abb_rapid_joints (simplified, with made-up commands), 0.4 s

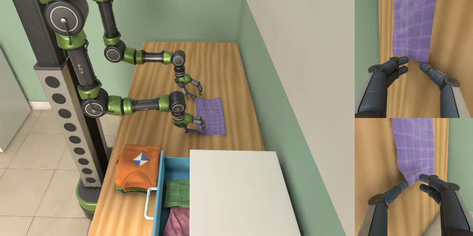R joints -8 -4 95 8 -85 0, 534 -129 816, 69 20 -69, 71 0 71, 22, tips 0 -20 146, 12 19 147, -12 19 147. L joints -3 -5 96 9 -86 -5, 531 158 814, 69 -20 -69, -71 -1 -71, 22, tips 0 20 146, 12 -19 147, -12 -19 146. Torso joints 688. Base. Camera 470 -1089 1765, -3 74 -67, 100 3 -1
T_ROB_R: MoveAbsJ [-7.7,-4.5,95.5,8.2,-85.4,-0.3], v10, fine, tool0;
T_ROB_R: g_MoveTo 22.2;
T_ROB_R: Set_thumb [0.0,-20.1,145.6];
T_ROB_R: Set_index [11.5,19.4,146.6];
T_ROB_R: Set_middle [-11.5,18.9,146.5];
T_ROB_L: MoveAbsJ [-3.0,-5.3,96.0,8.9,-85.8,-4.6], v10, fine, tool0;
T_ROB_L: g_MoveTo 22.4;
T_ROB_L: Set_thumb [0.0,20.2,145.5];
T_ROB_L: Set_index [11.5,-19.2,146.6];
T_ROB_L: Set_middle [-11.5,-19.3,146.3];
Set_torso [688.0];
Set_base [0.0,0.0,0.0];

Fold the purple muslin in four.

T_ROB_R: MoveAbsJ [-7.4,-5.1,96.2,8.2,-85.5,-0.5], v20, fine, tool0;
T_ROB_R: Set_thumb [0.0,-19.9,145.6];
T_ROB_R: Set_index [11.5,19.9,146.7];
T_ROB_R: Set_middle [-11.5,18.8,146.6];
T_ROB_L: MoveAbsJ [-2.7,-6.0,96.7,8.9,-85.9,-4.9], v20, fine, tool0;
T_ROB_L: g_MoveTo 22.6;
T_ROB_L: Set_thumb [0.0,20.7,145.9];
T_ROB_L: Set_index [11.5,-19.4,146.6];
T_ROB_L: Set_middle [-11.5,-19.6,146.4];
Set_base [0.0,0.1,0.0];
